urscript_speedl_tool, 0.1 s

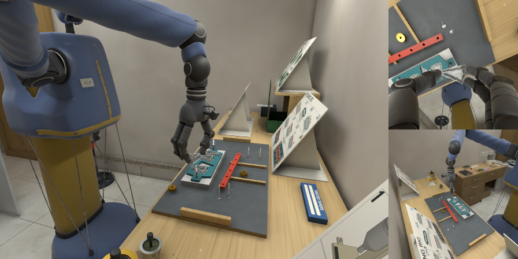R -4 292 656, -5 100 1, -75 -3 -66, 53, tips 0 -38 176, 15 38 178, -15 37 178. Base. Camera 428, 0 31 95, 100 2 0

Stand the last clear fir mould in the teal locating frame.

speedl(in_tool([-0.056, -0.103, -0.001, -0.06, -0.06, 1.13]), a=5)
rq_move(192)
set_thumb([0.000, 0.000, 0.000])
set_index([0.000, 0.000, 0.000])
set_middle([0.000, 0.000, 0.000])
set_base([0.000, 0.000, 0.00])
